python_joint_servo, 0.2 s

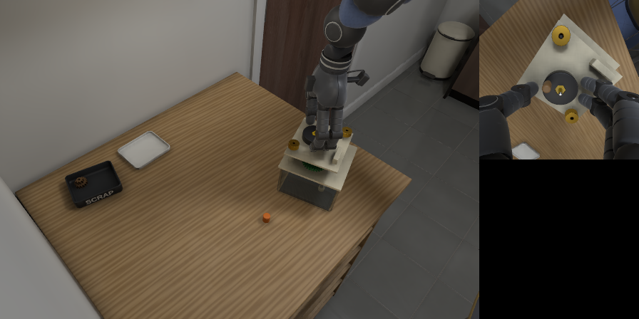R joints 135 36 -123 124 -67 26 36, 625 -175 176, 1 1 -100, -73 69 0, 67, tips 0 -45 177, 15 44 178, -15 44 178. Torso joints 591. Base. Camera 386 428 754, 41 -53 -74, -77 -63 3
arm.servo_j([2.357, 0.636, -2.144, 2.163, -1.170, 0.458, 0.629])
arm.gripper.move(0.067)
arm.move_thumb(0.000, -0.045, 0.177)
arm.move_index(0.015, 0.044, 0.178)
arm.move_middle(-0.015, 0.044, 0.178)
torso.move(0.591)
base.move(0.000, 0.000, 0.000)

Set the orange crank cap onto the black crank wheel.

arm.servo_j([2.366, 0.637, -2.138, 2.159, -1.178, 0.472, 0.625])
arm.move_thumb(0.000, -0.046, 0.177)
arm.move_index(0.015, 0.045, 0.178)
arm.move_middle(-0.015, 0.045, 0.178)
